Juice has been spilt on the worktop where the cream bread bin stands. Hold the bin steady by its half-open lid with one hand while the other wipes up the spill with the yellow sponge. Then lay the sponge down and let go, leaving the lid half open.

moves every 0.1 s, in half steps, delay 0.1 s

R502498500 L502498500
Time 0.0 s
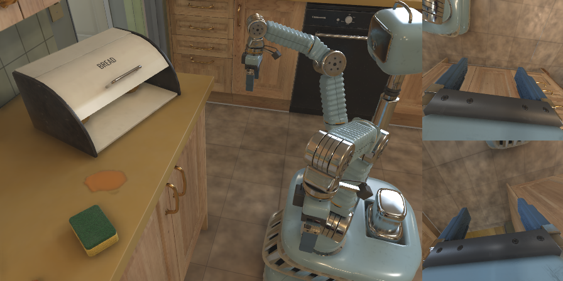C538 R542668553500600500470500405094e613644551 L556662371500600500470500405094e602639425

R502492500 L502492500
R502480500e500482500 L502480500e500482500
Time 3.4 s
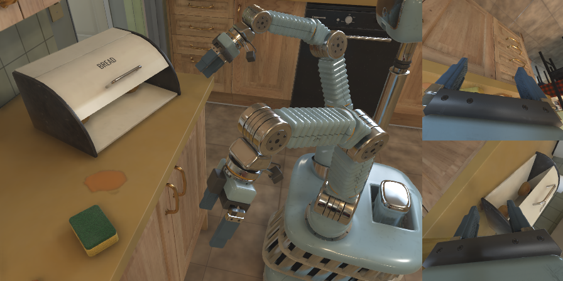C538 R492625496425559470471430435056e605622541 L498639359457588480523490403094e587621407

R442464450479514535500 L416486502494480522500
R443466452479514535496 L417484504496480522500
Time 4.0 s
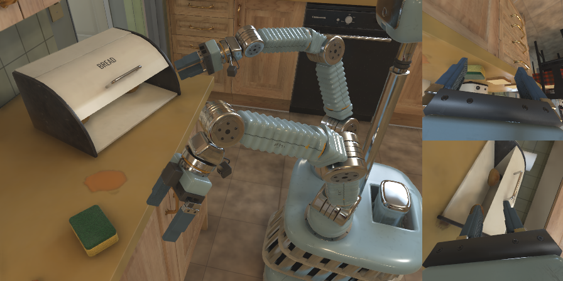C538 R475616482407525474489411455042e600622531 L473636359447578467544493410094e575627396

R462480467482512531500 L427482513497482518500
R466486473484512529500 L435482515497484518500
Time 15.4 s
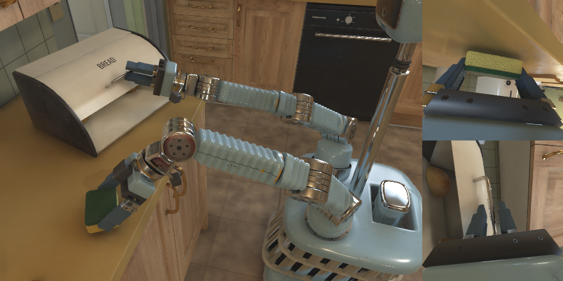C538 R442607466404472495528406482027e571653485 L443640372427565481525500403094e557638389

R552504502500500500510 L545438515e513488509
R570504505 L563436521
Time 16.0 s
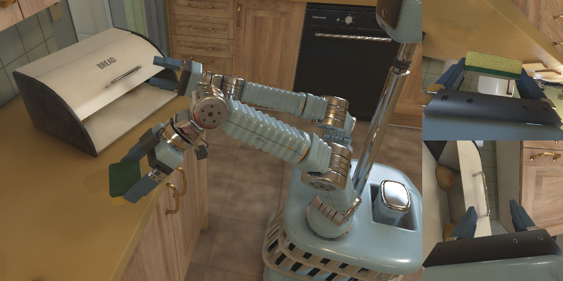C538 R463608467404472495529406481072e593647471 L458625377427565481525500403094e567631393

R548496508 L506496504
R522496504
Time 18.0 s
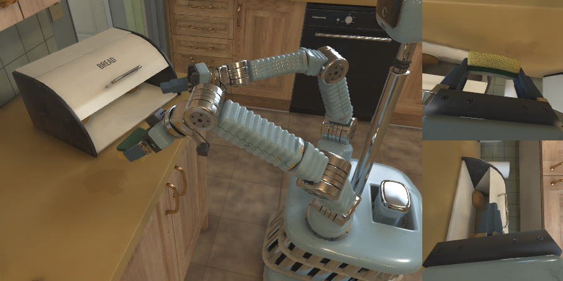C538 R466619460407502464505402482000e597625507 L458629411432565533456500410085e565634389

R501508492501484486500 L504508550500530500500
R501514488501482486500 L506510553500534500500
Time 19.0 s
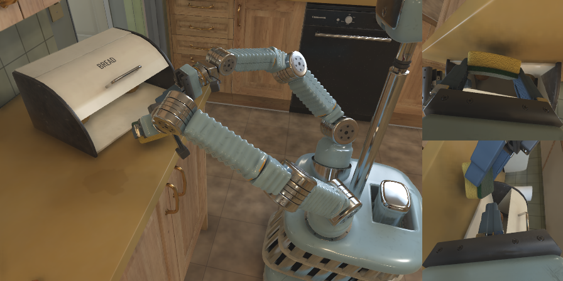C538 R464628454425527439484404477000e571639531 L461637439464565567412500453085e548644391

R499516486503482484500 L511518541500526500500
R497520484503484484500 L510520527500518500500
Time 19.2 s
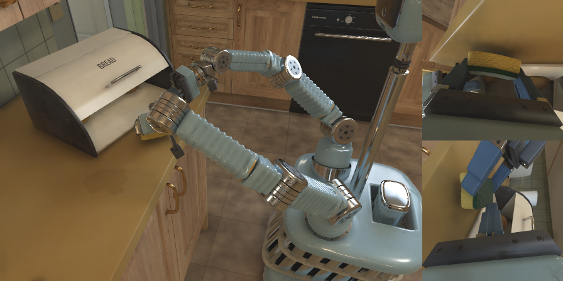C538 R463630452431532435480405475000e567643530 L462639444472565571407500463085e543647394

R491524479503488488500 L509520519500510500509
R488528479500492494500 L505516508500504500500e495514488
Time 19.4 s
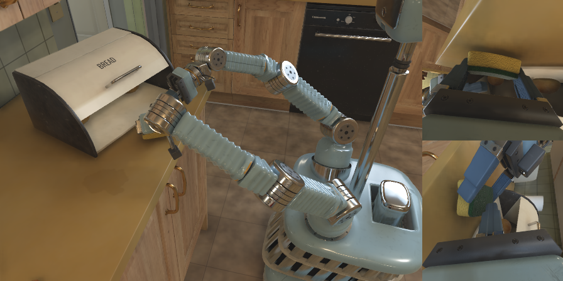C538 R463632451436536432476407472000e564646526 L462641446476565572405500469085e542648395

R487524481 L504506504
R489520485
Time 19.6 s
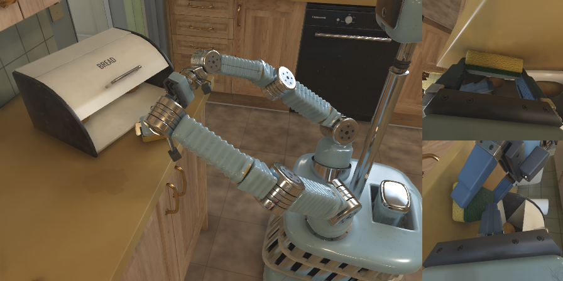C538 R461636448439537430476407472000e561650521 L463643447477565572405500470094e542649393

R491516485500500500500
R495512490
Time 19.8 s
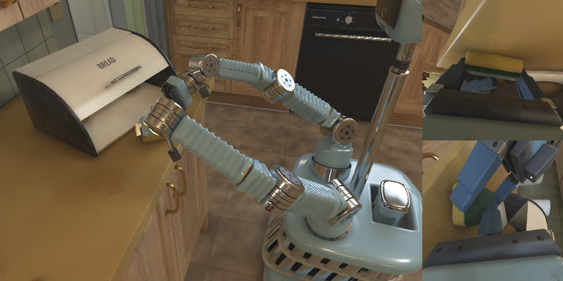C538 R460637447439537430476407472000e560651520 L463643447477565572405500470094e542649393

R498506496
L504492496
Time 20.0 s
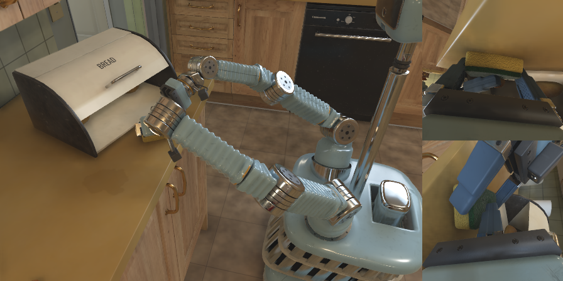C538 R459638446439537430476407472000e560652518 L463643447477565572405500470094e542649393

L507484488
L509476481
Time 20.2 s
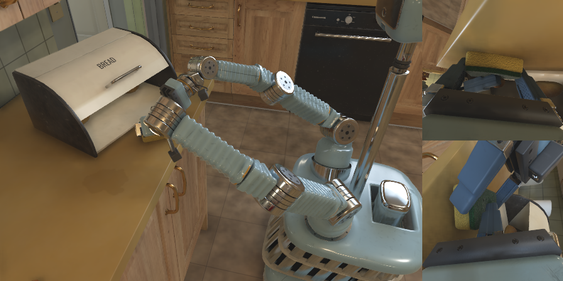C538 R459638446439537430476407472000e559652518 L463643446477565572405500470094e542649393

L512472477
L512472475
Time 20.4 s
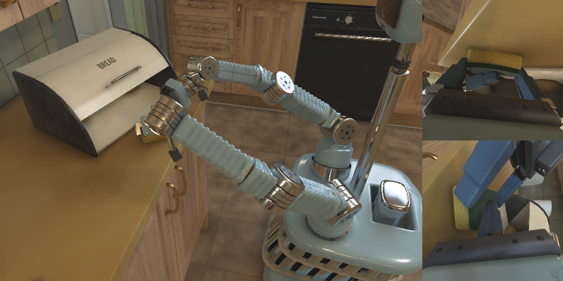C538 R459638446439537430476407472000e559653518 L463641444477565572405500470094e542649393

L512472475
L518470469
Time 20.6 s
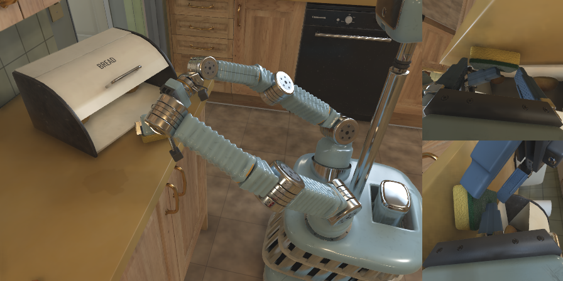C538 R459638446439537430476407472000e559653518 L464638441477565572405500470094e542648395

L529468464
R504492502 L545462459
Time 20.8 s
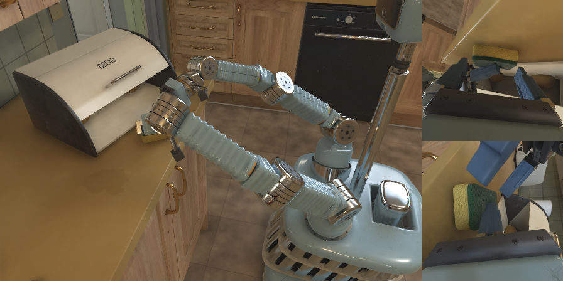C538 R459638446439537430476407472000e559653518 L466635438477565572405500470094e542647396

R509478509500500500519 L557458456
R517464513 L557462458
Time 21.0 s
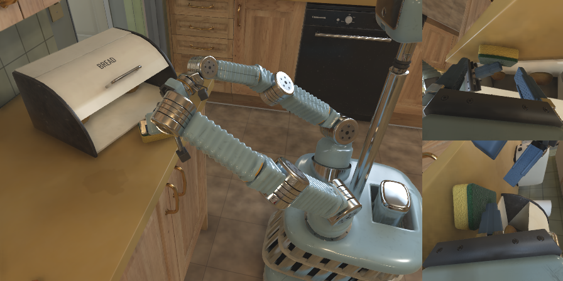C538 R459638446439537430476407472000e559653517 L470632434477565572405500469094e544646395

R527452518500500500540 L547470467
R543448521500500500534 L529480482
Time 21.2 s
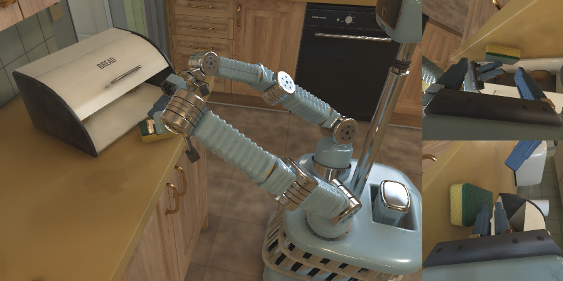C538 R461634447439537430476407472020e560652517 L476628429477565572405500469094e548644392

R557450522500500500540 L516490495
R568454525500500500533 L506496500
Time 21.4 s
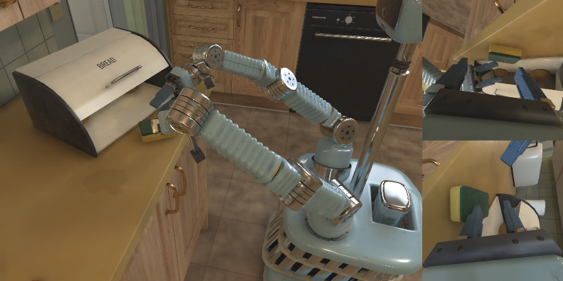C538 R465629449439537430476407472049e562649518 L478627428477565572405500470094e550643391

R573456521500500500538
R563462519
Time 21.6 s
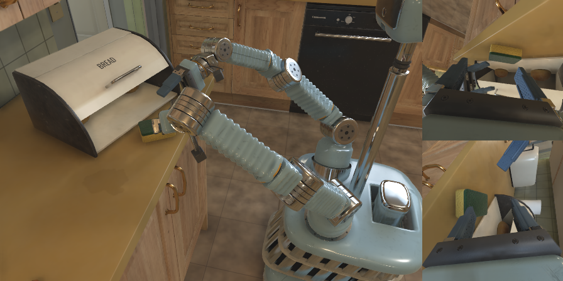C538 R471625451439537430475407472078e567643526 L478627428477565572405500470094e551642391

R549470514
R531480508
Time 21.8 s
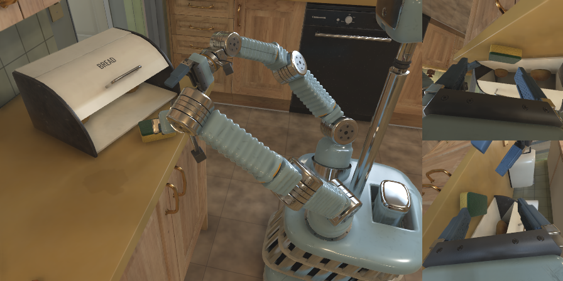C538 R477622453439537430476407472094e571639531 L478627428477565572405500470094e550642391

hold
L504496500
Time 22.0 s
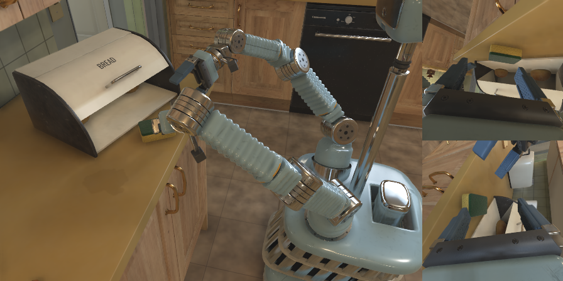C538 R480620454439537430475407472094e574637533 L478627428477565572405500470094e550643391

R502498502
hold
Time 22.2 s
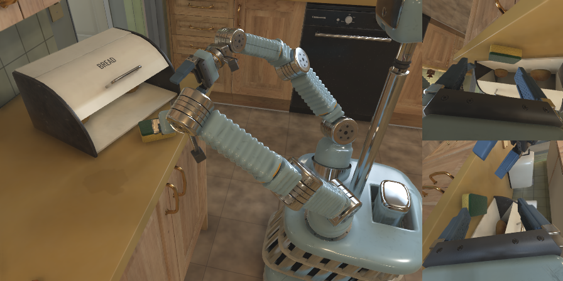C538 R480620454439537430475407472094e574637533 L478627428477565572405500470094e550642391

hold
hold
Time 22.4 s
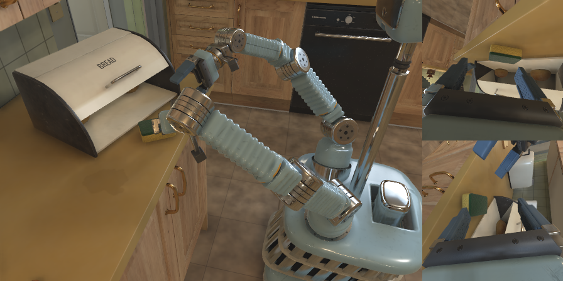C538 R480620454439537430475407472094e574637533 L478627428477565572405500470094e550642391

hold
hold
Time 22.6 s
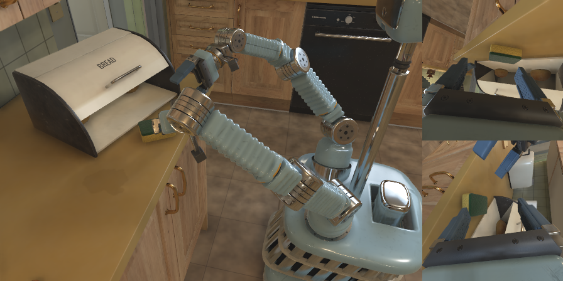C538 R480620454439537430475407472094e574637533 L478627428477565572405500470094e551642391

hold
hold
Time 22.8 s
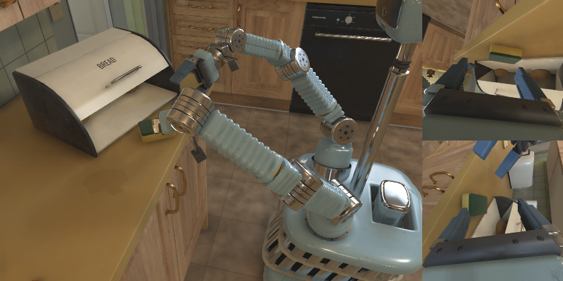C538 R480620454439537430475407472094e574637533 L478627428477565572405500470094e551642391

hold
hold
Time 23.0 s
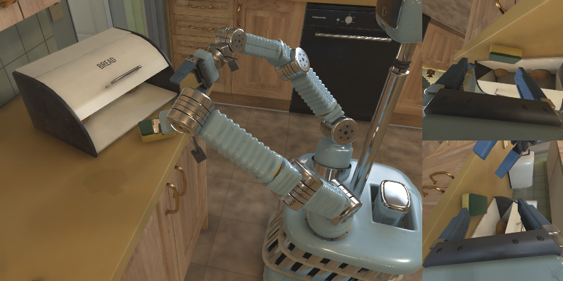C538 R480620454439537430475407472094e574637533 L478627428477565572405500470094e551642391

hold
hold
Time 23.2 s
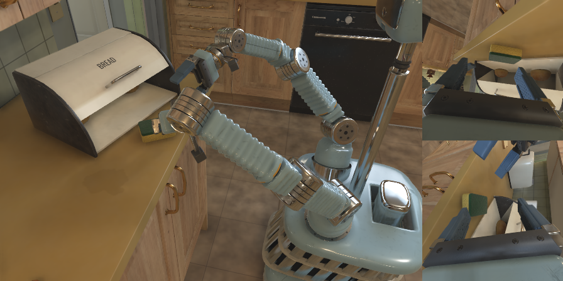C538 R480620454439537430475407472094e574637533 L478627428477565572405500470094e551642391

hold
hold
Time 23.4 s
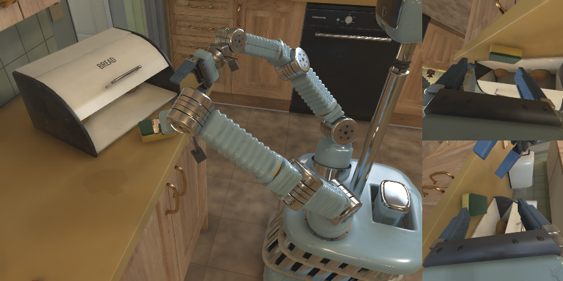C538 R480620454439537430475407472094e574637533 L478627428477565572405500470094e551642391

done
